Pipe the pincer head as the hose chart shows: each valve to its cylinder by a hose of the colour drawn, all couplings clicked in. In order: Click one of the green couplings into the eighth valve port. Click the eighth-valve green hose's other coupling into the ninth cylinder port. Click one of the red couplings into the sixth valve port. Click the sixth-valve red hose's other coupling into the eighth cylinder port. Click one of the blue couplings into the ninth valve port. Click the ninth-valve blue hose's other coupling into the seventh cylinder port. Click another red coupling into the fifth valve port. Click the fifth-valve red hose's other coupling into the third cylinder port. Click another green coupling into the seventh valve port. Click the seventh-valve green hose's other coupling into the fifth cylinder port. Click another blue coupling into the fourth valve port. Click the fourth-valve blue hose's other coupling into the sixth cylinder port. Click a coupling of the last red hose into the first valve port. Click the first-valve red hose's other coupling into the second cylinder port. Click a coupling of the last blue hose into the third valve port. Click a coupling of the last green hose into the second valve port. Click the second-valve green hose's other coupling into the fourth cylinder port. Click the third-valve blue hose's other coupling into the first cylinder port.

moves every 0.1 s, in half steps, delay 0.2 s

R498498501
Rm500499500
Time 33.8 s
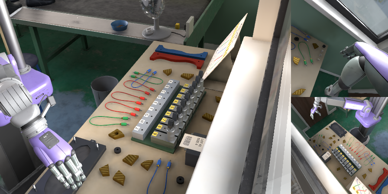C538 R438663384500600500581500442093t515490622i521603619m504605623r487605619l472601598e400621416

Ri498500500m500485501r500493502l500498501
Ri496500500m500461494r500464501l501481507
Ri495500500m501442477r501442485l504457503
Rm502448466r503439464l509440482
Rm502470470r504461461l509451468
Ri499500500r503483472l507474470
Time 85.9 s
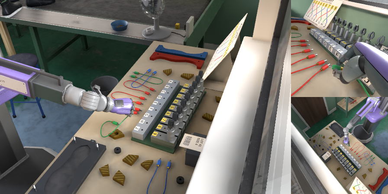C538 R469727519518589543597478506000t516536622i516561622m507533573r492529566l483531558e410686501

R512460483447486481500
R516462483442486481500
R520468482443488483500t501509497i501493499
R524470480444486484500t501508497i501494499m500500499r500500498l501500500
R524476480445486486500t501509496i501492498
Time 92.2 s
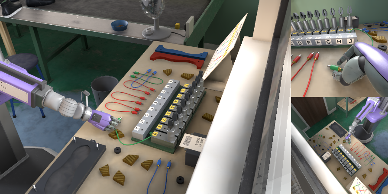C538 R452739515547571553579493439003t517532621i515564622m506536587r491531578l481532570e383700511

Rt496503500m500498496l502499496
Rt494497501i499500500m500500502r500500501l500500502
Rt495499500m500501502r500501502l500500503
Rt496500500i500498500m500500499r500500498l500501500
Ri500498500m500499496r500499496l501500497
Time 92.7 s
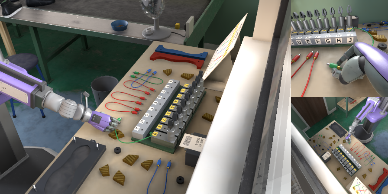C538 R452740515548570553579493439000t520535621i516564622m506535586r491531577l482532569e383701511

Rt495502500i500497499r500499496
Rm501499496r500499496l501499497
Rl501500499
Rr500500497l501500499
Ri500496500
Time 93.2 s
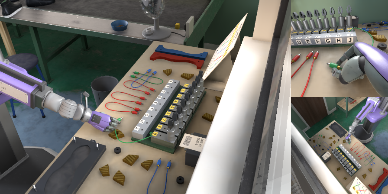C538 R452740515548570553579493439000t520536621i516564622m507534580r492530573l483531565e383701512

Rm500500499r500500498
Rr500500498l501500500
hold
hold
Rt495504499i500494499
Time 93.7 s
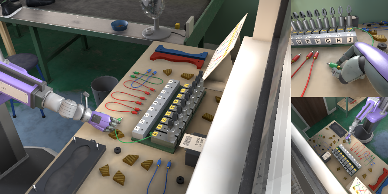C538 R452740515547570553579493439000t520536621i516563623m507534579r492530572l483531564e383701511

Rt496509497i501488497m500499498r500500497l501500499
Rt497515494i502482495m500499496r500499496l501500497
Ri502482495m500499496r500499496l501500497
Rt497514495i502482495m500499496r500499496l501500497
Rm500499496r500499496l501500497
hold
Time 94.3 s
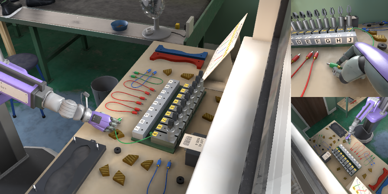C538 R452740515548570553579493439000t520539620i517562622m507533575r492529568l483531560e383701511

Rt497514494i502481494m500500497r499500497l500500498
hold
R501508502t498514495
R501502502t497509497i502486497m500500503r500500502l500500502
R501494502t497499500i501495499m500499507r500501506l500500506
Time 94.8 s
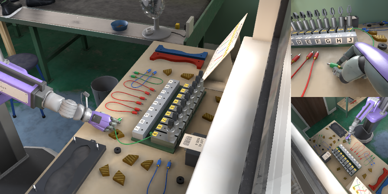C538 R452739515548570553579493439000t519539620i516562622m507533571r492529565l482531557e383701511

R506494508500500500500t496493501i500501500m499503513r500501506l500500510
R512496512i500501500m499504513r499503511l500501510
R509506509t497495501
R504514503r500501503l500502505
R499514498t497495501r500500501
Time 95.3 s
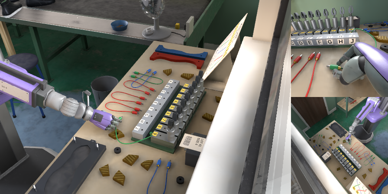C538 R454739517547571553579493439000t518535621i516563622m506536586r491531577l482531569e384700513

R500512500t496500501i500502500
Rt495501501i499501500
hold
Rt495501501i499502500
Rt495497501i499501500
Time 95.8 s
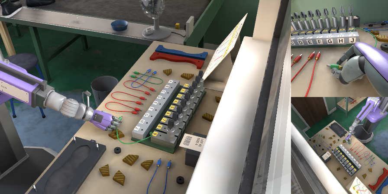C538 R454740517548570553579493439000t520536621i516564622m506536587r491531578l481532570e384701513

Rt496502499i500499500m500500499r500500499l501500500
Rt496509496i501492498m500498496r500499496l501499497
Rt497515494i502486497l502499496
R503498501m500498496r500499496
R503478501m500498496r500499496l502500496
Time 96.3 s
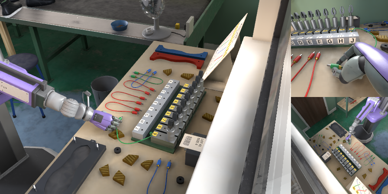C538 R454740517548570553579492439000t520539620i517563622m506535584r492530575l482531568e384701513

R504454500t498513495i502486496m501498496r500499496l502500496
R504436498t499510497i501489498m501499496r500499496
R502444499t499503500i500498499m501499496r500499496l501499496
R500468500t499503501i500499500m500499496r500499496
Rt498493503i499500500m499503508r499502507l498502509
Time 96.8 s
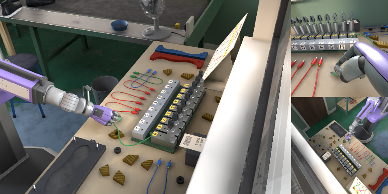C538 R455730517547571553579493439000t517544619i517556621m507533579r492529571l484531562e385693513

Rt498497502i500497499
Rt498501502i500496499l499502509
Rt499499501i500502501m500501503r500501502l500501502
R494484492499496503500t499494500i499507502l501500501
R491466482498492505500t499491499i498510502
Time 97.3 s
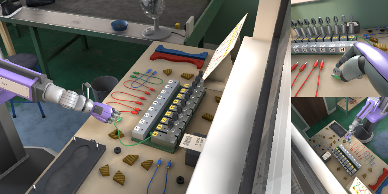C538 R455729517547571553579493439000t516539623i517556621m506536586r491531578l482532570e385692513

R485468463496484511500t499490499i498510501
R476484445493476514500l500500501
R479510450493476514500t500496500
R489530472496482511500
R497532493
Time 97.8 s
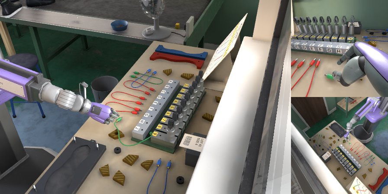C538 R451725508533576555587498451007t514529622i515567622m506536587r491531579l482532570e386686502

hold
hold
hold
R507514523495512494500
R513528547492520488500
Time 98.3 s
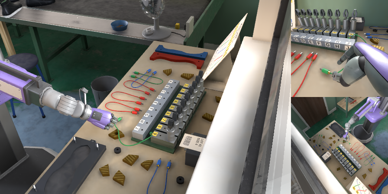C538 R451729508530578556589499454008t515528622i515567622m506536587r491531579l482532570e387688500

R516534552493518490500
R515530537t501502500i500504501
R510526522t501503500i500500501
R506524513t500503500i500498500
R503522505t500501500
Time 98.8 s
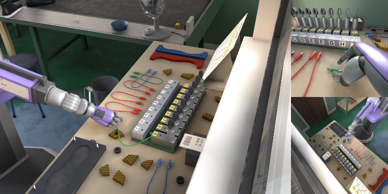C538 R455737517539578549584493446008t515530622i515569623m506536587r491531579l482532570e387696512

R500518500t500505498i500494499m500500499r500500498l501500500
R498516501t499510497i502489498m500498496r500499496l501500497
Rt498515495i503484496l502499496
R501510502i502484496m501498496r500499496
Rm501498496r500499496l502499496
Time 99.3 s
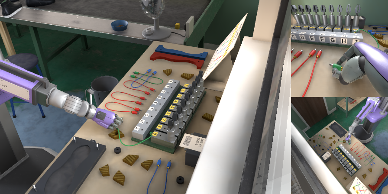C538 R455739517539578549583492445000t519538620i516563622m506535584r491531576l482532568e388698512

Rm500498496r500499496l501499496
Rt498511496i502484496m500499496r500499496l501499496
Rt498513495i502483495m500499496r500499496l501499496
Ri503482495m500499496r500499496l501500497
Rt498514495m500499496r500499496
Rm500499496r500499496l500501499
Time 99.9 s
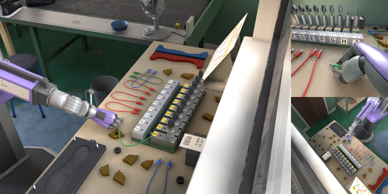C538 R455739517540578549583492445000t519539620i516562622m507532576r492529570l484530560e388698512

hold
Rm500500497r500500496l500501499
hold
R499506503
R501502502m500501498r500500497l500500499
R501500502
R499498503
R499498503
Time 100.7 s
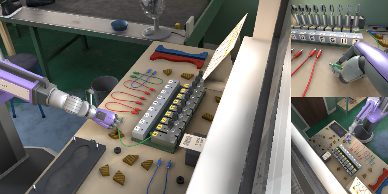C538 R455739517539578549583493445000t519539620i517561622m507532570r492528565l483531556e388698512

hold
hold
hold
R498494501
R498488501
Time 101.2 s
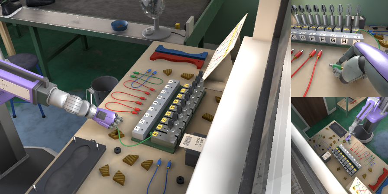C538 R455739517539578549583493445000t518538620i517561622m507532570r492528565l483531556e388698513

R497480499t500514495i501486496r500501498
R497478499t501510497i500493498
R497484499t502508498i500495499l501500501
R499492498m500500501
Ri501492498r500500499l501500502
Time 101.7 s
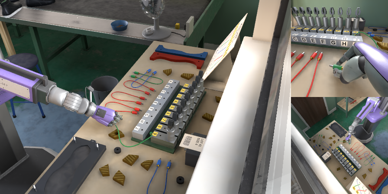C538 R455736518539578549584493446000t516538621i516562622m507533570r492529564l483531556e388695513

hold
hold
R497496499
R497494499
R498494501
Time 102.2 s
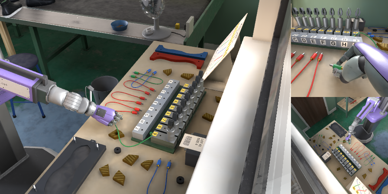C538 R455735517539578549584493446000t517537622i516562622m507533571r492529564l483531557e388694513

hold
hold
hold
R497494499
R497492499
hold
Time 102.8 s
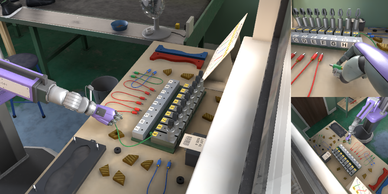C538 R455735518539578549584493446000t517537622i516562622m507533571r492529564l483531557e388694513

R499496498
hold
hold
hold
R501474502t501508497i501493499
R504444503502500499500
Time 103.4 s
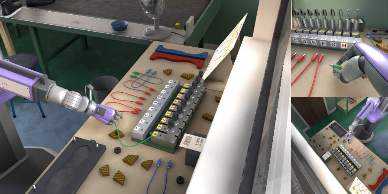C538 R455734518539578549584493446000t517537622i516562622m507533571r492529564l483531557e388693513

R509416500506496499500
R513398494510492498500t501510496i501491498
R522386485512490497500t501512495i502489497
R528382480514488496500t501513494i502487497m500500499l500500501
R539382475514488496500t501515494i502485496
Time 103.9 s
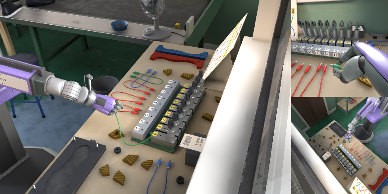C538 R458713517537575555586495449000t517538621i516562622m507533571r492529564l483531557e391678509

R547386473514488496500t502516493i503483495
R554388470514490496500i503482495l501500500
R560390467514490496500
R565394465514490496500t501516493
R568400461514490496500
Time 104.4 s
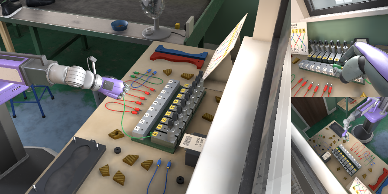C538 R473682510533567567591499458000t518538621i516561622m507533570r492529564l483531556e405657497

R571404462514490496500
R571404462514490496500
R563402466
R553402471
R535402481t501515493i502487496
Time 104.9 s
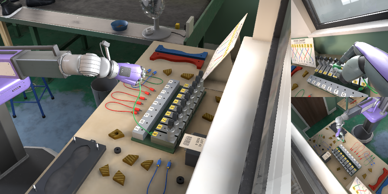C538 R489660502528560575593500464000t518538621i516561622m507533570r492529564l483531556e425638483

R515406491t501513494i502489497
R492416502t500508497i501494499
R471430514t500508497i501491498
R453448527t500510496i501488497
R441466534502500499500t501512495i502486496
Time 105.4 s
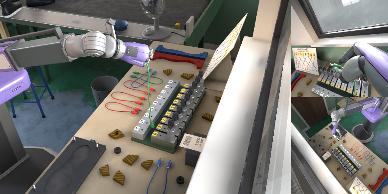C538 R492639501529560575593500464000t518539621i516563622m507533570r492529564l483531556e428620481

R433480540t501514494i503484496
R428492540t501515493i503483495
R425500542t500510496i501488497
R423508543t500508497i500491498
R424516545t501510496i501489497
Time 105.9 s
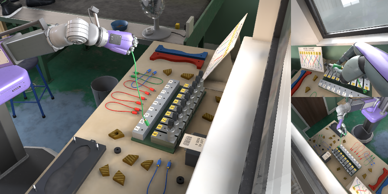C538 R474635512529559575593500464000t517539621i516562622m507533570r492529564l483531556e413617490

R426524544t501512495i502486497
R427530541t501514494i502484496
R429536538t502516493i503483495
R438544532t502517492i503483495
R451546523
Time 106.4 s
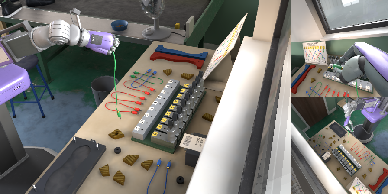C538 R457642521530559575593500463000t517538621i516562622m507533570r492529564l483531556e394624501

R470530512t501514494i502486496
R486512504t501509497i501491498
Rt500506498i501493499
Rm500500501l501500501
hold
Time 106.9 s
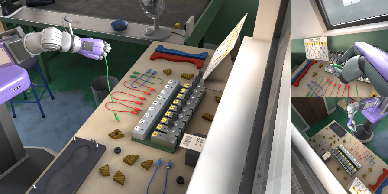C538 R451648525529559575593500464000t518538621i516562622m507533570r492529564l483531556e388631504

Rl501500502
R497500499
R492524497
R484554494
R478578482489492501500
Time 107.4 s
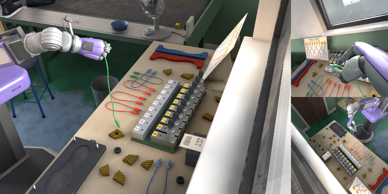C538 R451650525529559575593500464000t517538621i516562622m507533571r492529564l483530557e388632504

R477588469477482502500t501510496i501491498
R473590453469478504500t501511495i501489497l500500501
R470590441467476505500t501513495i501487497m500500499
R469586435467476505500t501514494i502485496l500501500
R469586430467476505500t502516493i503483495
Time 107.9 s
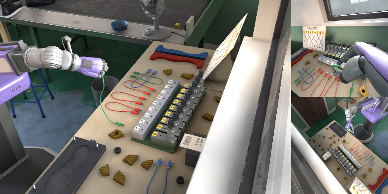C538 R444675514517574565598496480000t518539621i516562622m507533570r492529564l483530557e386645497

R472588431467476505500i503483495
R475586437467476505500
R483586444466476503500t501517492
R488586457466476503500
R498582472465476505500
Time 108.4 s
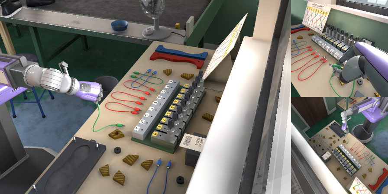C538 R438695499504589546600496500000t518539621i516562622m507533570r492529564l482531557e387657486

R507574488467478505500
R508546498477484502500
R503518501
Rt501514494i502484496l501500500
Rt501509497i501490498
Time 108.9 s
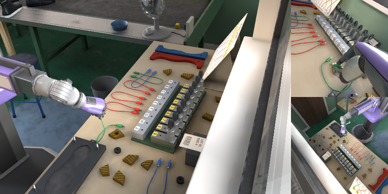C538 R439711495496597526599500516000t518539620i516562622m507533570r492529564l482531557e392664486

Rt500506498i501492498
Rm500500501l501500501
Ri501493498l501500502
R500498500495498498500
R501498502487494495500
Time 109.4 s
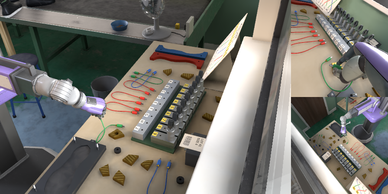C538 R439711495496597525599500516000t518538621i516562622m507533571r492529564l483531557e392664486

R507496506478490491500
R512496507471488489500
R521496512465486486500
R528496513461482483500
R536494516457480483500t501509496
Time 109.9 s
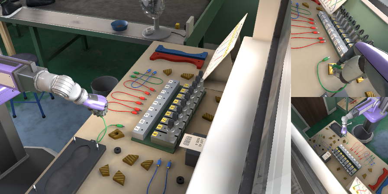C538 R443710496503600502596496526000t518538621i516562622m507533571r492529564l483531557e392663493

R543496515454480482500t501511496i501490498
R545496516453480480500t501513495i501489497m500500499l501500500
R543498517453478480500t501514494i502487496
R544498514453478480500t501515493i502485496
R544500514453478480500t501517492i503482495
